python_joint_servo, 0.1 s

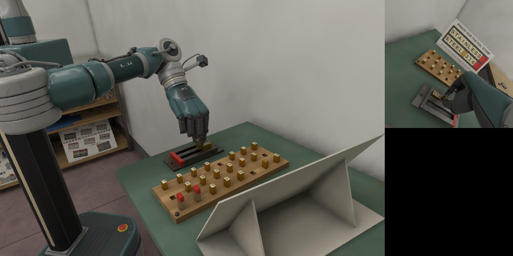R joints 92 34 -89 98 56 -103 105, 598 -125 54, 1 0 -100, 70 -71 1, 0, tips 15 36 125, 16 57 126, 6 44 66, -10 42 59, -22 41 53. Torso joints 547. Camera 738 -672 353, -24 87 -43, 97 23 -9
arm.servo_j([1.609, 0.593, -1.555, 1.716, 0.975, -1.800, 1.838])
arm.gripper.move(0.000)
arm.move_thumb(0.015, 0.036, 0.125)
arm.move_index(0.016, 0.057, 0.126)
arm.move_middle(0.006, 0.044, 0.066)
arm.move_ring(-0.010, 0.042, 0.059)
arm.move_little(-0.022, 0.041, 0.053)
torso.move(0.547)

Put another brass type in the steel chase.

arm.servo_j([1.597, 0.572, -1.565, 1.704, 0.957, -1.823, 1.884])
arm.move_thumb(0.016, 0.044, 0.122)
arm.move_index(0.017, 0.049, 0.124)
arm.move_middle(0.006, 0.044, 0.067)
arm.move_little(-0.021, 0.041, 0.053)
